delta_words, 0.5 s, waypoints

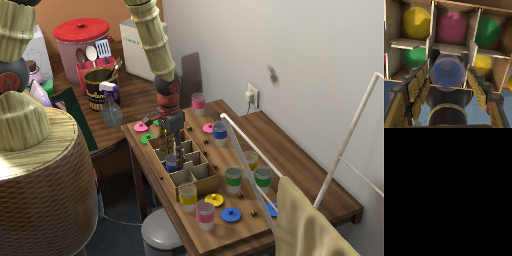R -114 965 1273, -1 100 -1, 54 -1 -84, 64. Base. Camera 1085, -3 56 83, 100 5 0

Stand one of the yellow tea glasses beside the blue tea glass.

R right 4 up 28 near 11 tipaway 0 open 5 B500500500
